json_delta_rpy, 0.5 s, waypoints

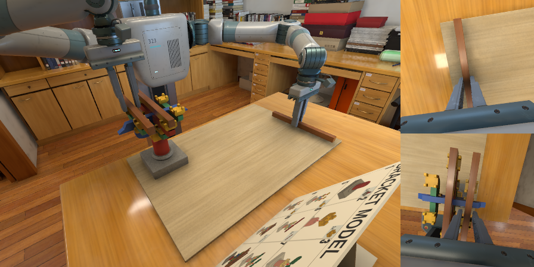R 464 -295 990, 0 0 -100, -2 -100 0, 28. L 655 299 777, 0 0 -100, -1 -100 0, 17. Base. Camera 1012 -413 1223, -70 45 -56, 58 81 -7

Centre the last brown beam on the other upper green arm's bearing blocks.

{"right": {"position": {"x": 8.1, "y": -65.1, "z": 45.0}, "grip": 0.58}, "left": {"position": {"x": -30.2, "y": -75.8, "z": 89.5}, "grip": 0.07}, "base": {"forward": 0.1, "left": 0.0, "turn_left": 0.0}}
